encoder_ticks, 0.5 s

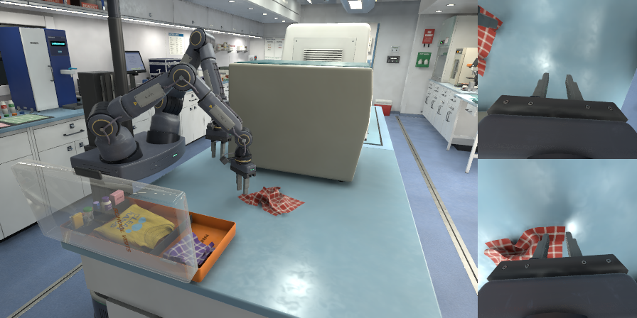R joints -32 71 -20 74 1 45 144, 536 8 41, 0 1 -100, -85 52 1, 33. L joints -18 32 -10 124 -18 27 -70, 365 131 123, 0 -11 -99, -100 9 -1, 34. Torso joints 595. Base. Camera 932 -1031 579, -35 87 -34, 93 38 2
1687,2856,1822,2886,2061,2555,3691,33,1839,2416,1929,3458,1847,2360,1254,34,595,0,0,2048

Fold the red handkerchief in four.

1706,2886,1832,2877,2052,2527,3712,33,1838,2416,1929,3458,1847,2360,1254,34,595,0,0,2048
